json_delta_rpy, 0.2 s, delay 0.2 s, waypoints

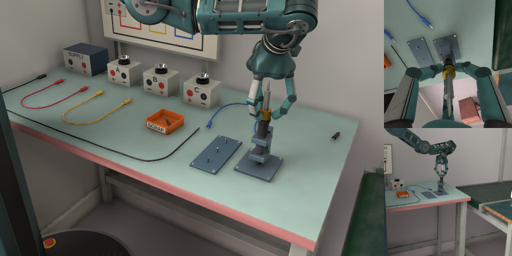R 577 -129 955, 0 0 -100, 15 -99 0, 26, tips 0 -20 152, 20 12 152, -17 10 152. Camera 329 -806 1320, 11 86 -51, 99 -12 2

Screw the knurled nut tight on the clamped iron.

{"arm": {"position": {"x": 2.8, "y": -0.8, "z": -0.1}, "rotation": {"roll": -0.4, "pitch": 0.2, "yaw": -2.5}, "thumb": {"thumb_x": 0.0, "thumb_y": 4.0, "thumb_z": 0.0}, "index": {"index_x": 0.2, "index_y": 0.5, "index_z": 0.3}, "middle": {"middle_x": -0.9, "middle_y": 0.4, "middle_z": 0.3}}}
